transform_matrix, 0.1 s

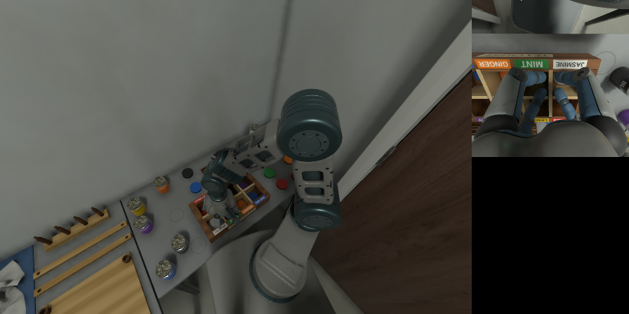R 300 104 65, -1 0 -100, 44 90 0, 29, tips 0 -24 158, 24 0 158, 0 24 158, -24 0 158. Base. Camera 13 139 756, 61 -20 -77, -31 -95 0
matrix: -0.898 0.441 -0.007 0.300 0.441 0.898 0.001 0.104 0.006 -0.003 -1.000 0.065; gripper: 0.029; thumb: 0.000 -0.024 0.158; index: 0.024 0.000 0.158; middle: 0.000 0.024 0.158; ring: -0.024 0.000 0.158
base: 0.000 0.000 0.000

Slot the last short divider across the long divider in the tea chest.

matrix: -0.898 0.441 -0.006 0.303 0.441 0.898 0.001 0.121 0.006 -0.002 -1.000 0.086; gripper: 0.028; thumb: 0.000 -0.023 0.158; index: 0.023 0.000 0.158; middle: 0.000 0.024 0.157; ring: -0.023 0.000 0.157
